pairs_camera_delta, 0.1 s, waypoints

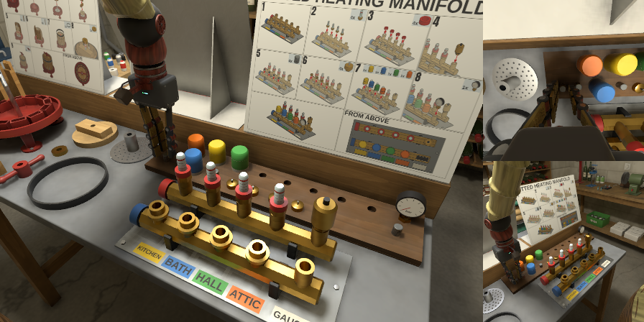R -182 -32 738, 1 80 60, 89 27 -37, 23. Base. Camera 1322, -2 -80 -60

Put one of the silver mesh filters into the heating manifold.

position x=+0 y=+4 z=+3 rotation rx=+0.1 ry=+0.4 rz=-0.6 grip=-23 | base forward=+0 left=+0 turn_left=+0.0
